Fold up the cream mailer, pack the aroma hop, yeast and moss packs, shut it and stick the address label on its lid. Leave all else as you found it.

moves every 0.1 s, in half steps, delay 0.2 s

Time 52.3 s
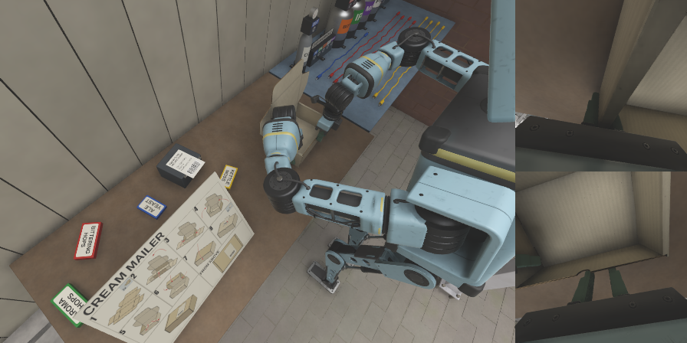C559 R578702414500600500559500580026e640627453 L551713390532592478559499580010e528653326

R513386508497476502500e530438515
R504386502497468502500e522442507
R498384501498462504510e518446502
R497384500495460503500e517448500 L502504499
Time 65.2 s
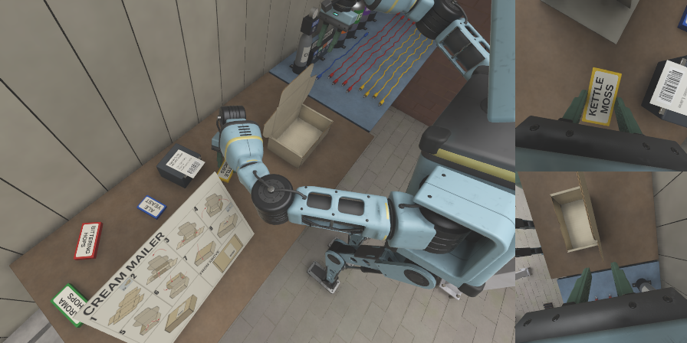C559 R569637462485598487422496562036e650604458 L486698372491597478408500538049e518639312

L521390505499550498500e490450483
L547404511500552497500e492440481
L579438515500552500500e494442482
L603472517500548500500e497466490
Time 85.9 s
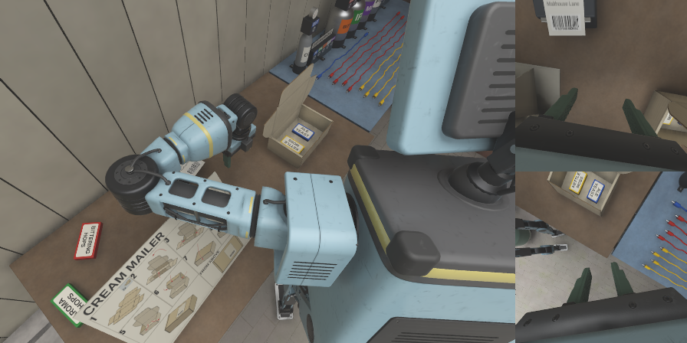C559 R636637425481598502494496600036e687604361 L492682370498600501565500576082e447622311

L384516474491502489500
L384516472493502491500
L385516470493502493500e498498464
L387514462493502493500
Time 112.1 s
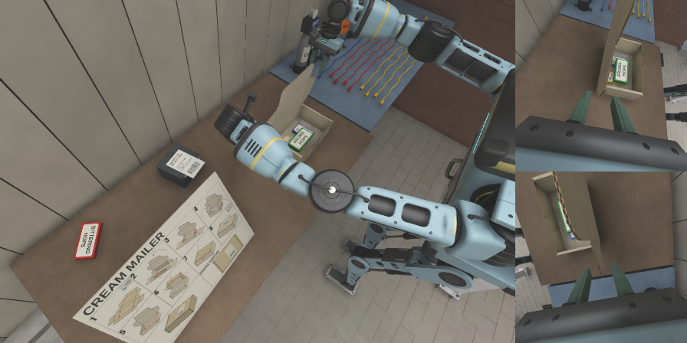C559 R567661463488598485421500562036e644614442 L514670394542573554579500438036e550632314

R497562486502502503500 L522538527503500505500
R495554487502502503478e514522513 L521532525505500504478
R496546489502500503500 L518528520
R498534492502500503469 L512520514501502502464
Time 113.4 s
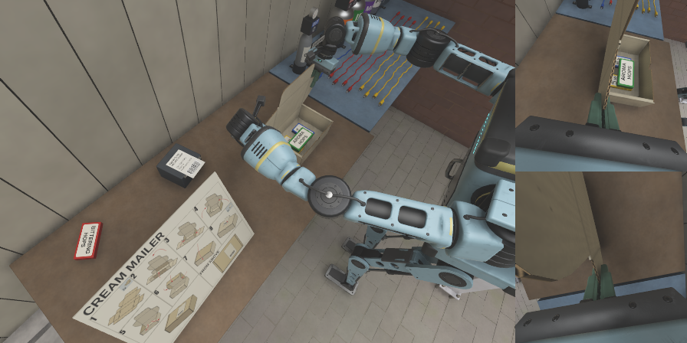C559 R566677459485598488422495563002e649622446 L520680401539573556579505438002e551639314

R510506485497546502500 L517504490501454497500
R509508483497552502500 L518506492501450497500
R508508482497554502500e521494516 L521506493501446497500
R507506480496554500500 L522506494498446497500
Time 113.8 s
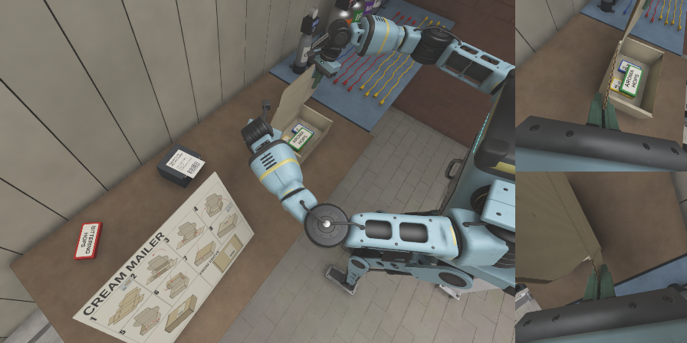C559 R568677457481598493443495582002e655622451 L523680400522572566593505464002e548643295

R507506480496554500500 L523506496498448497500e503508473
R504506479496554500500 L522506499498446497500e506518487
R504506479496554500500 L524506502500446496500
R502506478497554499500 L524506505500448496500
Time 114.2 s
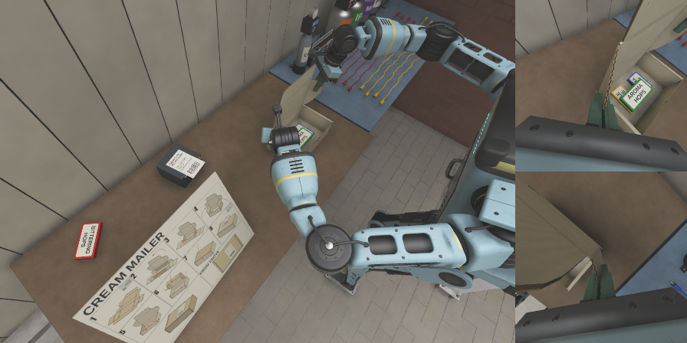C559 R569677454477597500480496598002e659621455 L528680398494570571600505503002e548643284

R500506479497554499500 L523504508498448497500
R500506479496554500500 L522504510498448497500
R497506479496554500500e485492490 L522504510501448497500
R499508478500552504500 L522508510505450501500
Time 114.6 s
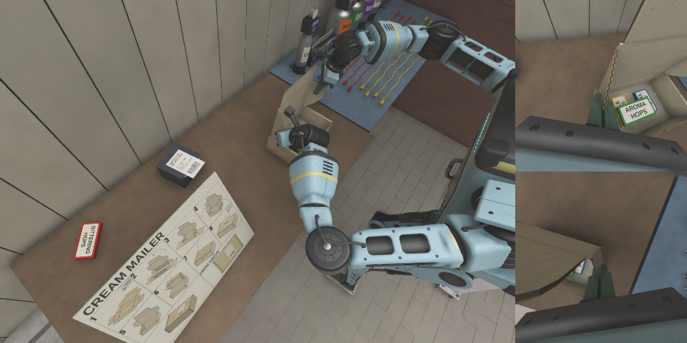C559 R570677450476597508521497598002e659620455 L533680399467569564590503543002e549649287

R506512474505548513500 L525512507512454509500
R511518471510542522500 L527516503519460517500
R514522471514532529500 L527522499525468523500e531546522
R517528474519522533500 L526526497528478528500e531546505
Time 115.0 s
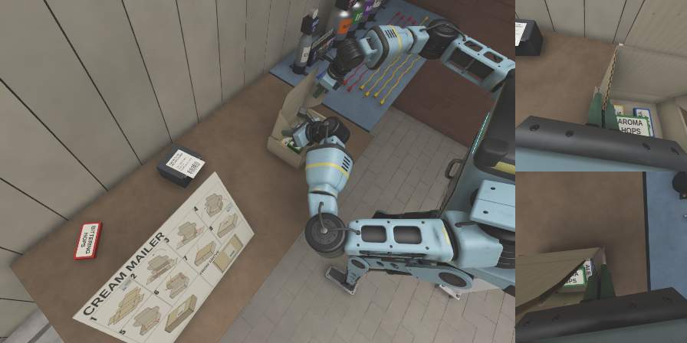C559 R570678446474595519557499582002e658619454 L537681401443564551567500575002e553657297

R521534476524512537500 L521530493530490536500e531546489
R520538479529502539500 L520534491530498540500e530546480
R519540480528500537500 L516536491528500541500e530544483
R513536483523500533500 L513532495525502536500e527536491
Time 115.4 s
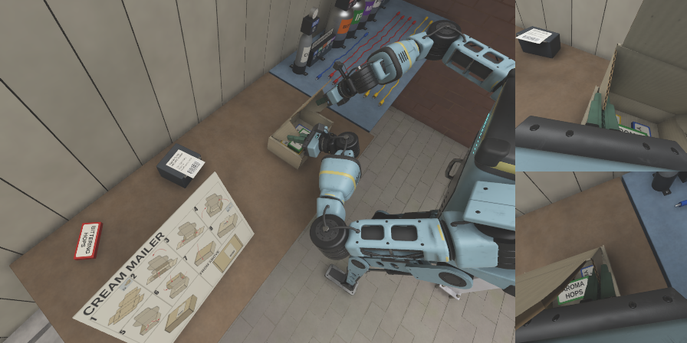C559 R573682441455580539571505571002e663622457 L542686399422538551553494585002e560667298

R507524489513498518500 L509518500513502523500
L505506501502500508500
R500506496499498498500
hold
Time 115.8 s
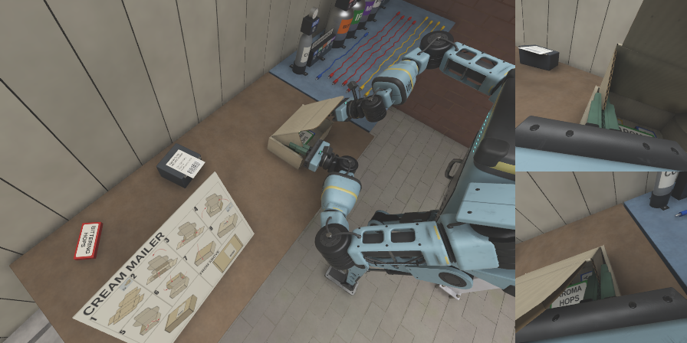C559 R576688438438558553569509572002e665631457 L544692397417508555554491583002e565674295

hold
R500504496498498497516
hold
hold
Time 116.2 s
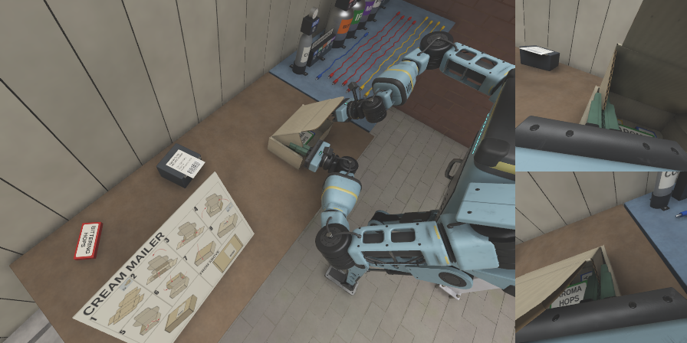C559 R576688438438558553569509572002e665631457 L544693397417507555554490584002e566675295

hold
hold
hold
R500500500
R524478486502496496500
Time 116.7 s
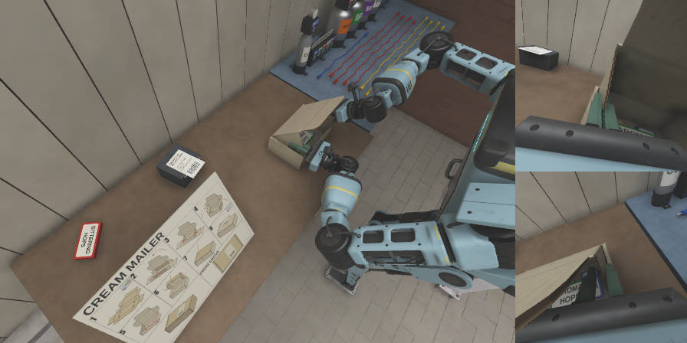C559 R576689438438559552568508573018e665631457 L545692398417508555555491583002e566675296

R557450467507488489500e521460516
R573440483512476477500e540434526
R575448519519466464500e565422534
R568460542521456456500e580420531
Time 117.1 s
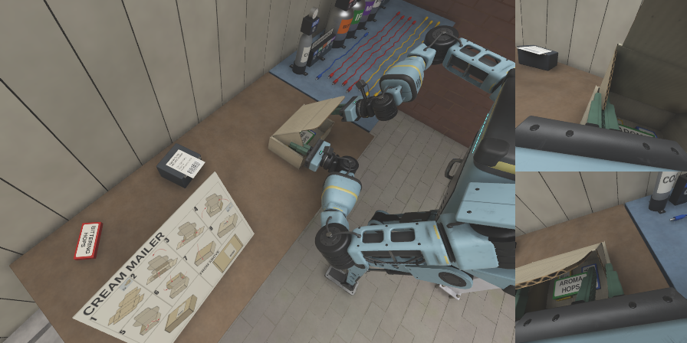C559 R584682434438561550563502577018e667627459 L545692398417508556555491583002e566674296

R557466543519450452540
R532468537517446453540
R505468529514444455540
R481466523509446456536
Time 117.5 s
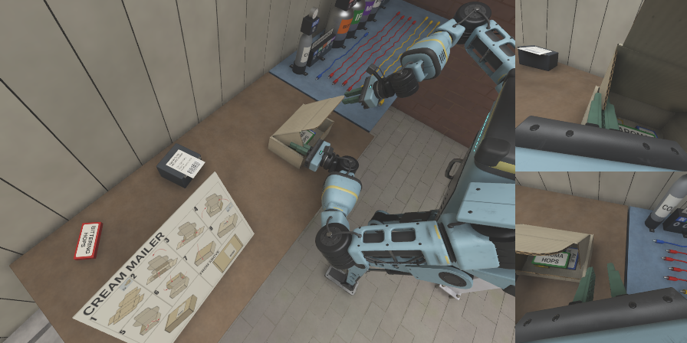C559 R598673442445573539530473592031e683610465 L545692398417508555555491583002e566674296

R464468518506446458500e473434476
R457470513505446460500
R456468511503446461500
R455468510501446461500
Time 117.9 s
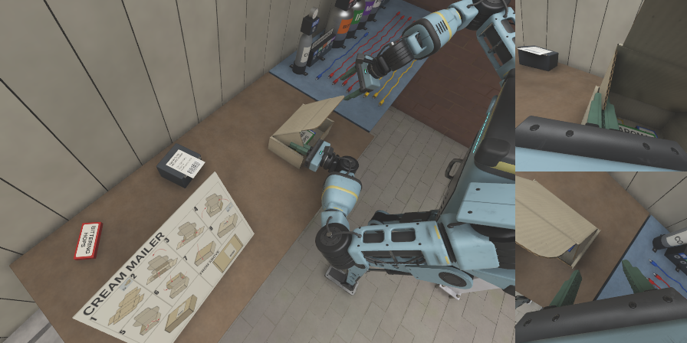C559 R593666446457587524481465592074e684596463 L545692398417508555555491583002e566674296

R446464506501446461500
R437466490502448462500
R431478456501456469500
R430494425502470478500e399508429
